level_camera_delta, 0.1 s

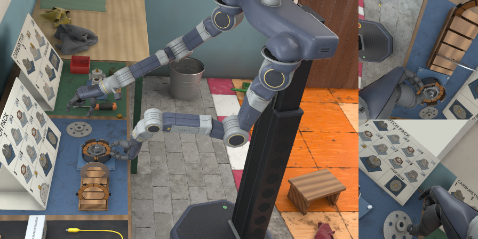R -295 1140 1570, -38 92 -10, -89 -40 -23, 47, tips 15 4 124, 15 89 124, 6 44 74, -10 40 66, -21 39 60. L -132 1155 1372, -84 38 40, -34 -93 16, 13, tips 15 -33 124, 24 -61 125, 7 -61 126, -10 -41 66, -22 -39 59. Base. Camera 1233, 6 59 81, 99 -10 0

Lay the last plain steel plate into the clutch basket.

R500500500500500500501t500500500i500500500m500500499l500500500 L510496495500500500501t500500500i500500500m500500500r500500500l500500500 B500500500
